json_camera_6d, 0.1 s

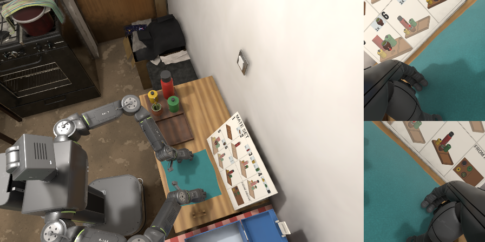R 74 394 1230, 5 44 90, 96 -27 8, 50, tips 13 8 105, 17 71 105, 3 71 105, -10 71 102, -24 73 92. L 18 225 1315, 5 44 89, -96 27 -8, 49, tips 13 -10 105, 18 -71 105, 4 -71 105, -10 -71 102, -23 -72 91. Base. Camera 1300, -4 -44 -90
{"right": {"position": [0.074, 0.394, 1.230], "rotation": [-0.276, -0.856, 0.437, 0.960, -0.268, 0.081], "gripper": 0.050, "thumb": [0.013, 0.008, 0.105], "index": [0.017, 0.071, 0.105], "middle": [0.003, 0.071, 0.105], "ring": [-0.010, 0.071, 0.102], "little": [-0.024, 0.073, 0.092]}, "left": {"position": [0.018, 0.225, 1.315], "rotation": [0.271, 0.856, -0.441, -0.961, 0.265, -0.076], "gripper": 0.049, "thumb": [0.013, -0.010, 0.105], "index": [0.018, -0.071, 0.105], "middle": [0.004, -0.071, 0.105], "ring": [-0.010, -0.071, 0.102], "little": [-0.023, -0.072, 0.091]}, "base": [0.000, 0.000, 0.000]}

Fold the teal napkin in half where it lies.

{"right": {"position": [0.074, 0.397, 1.236], "rotation": [-0.276, -0.856, 0.438, 0.960, -0.268, 0.081], "gripper": 0.050, "thumb": [0.013, 0.008, 0.105], "index": [0.017, 0.070, 0.105], "middle": [0.004, 0.070, 0.106], "ring": [-0.010, 0.072, 0.102], "little": [-0.024, 0.073, 0.092]}, "left": {"position": [0.018, 0.228, 1.322], "rotation": [0.271, 0.856, -0.441, -0.961, 0.265, -0.076], "gripper": 0.051, "thumb": [0.013, -0.008, 0.105], "index": [0.018, -0.071, 0.105], "middle": [0.004, -0.072, 0.105], "ring": [-0.010, -0.071, 0.102], "little": [-0.023, -0.072, 0.091]}, "base": [0.000, 0.000, 0.000]}
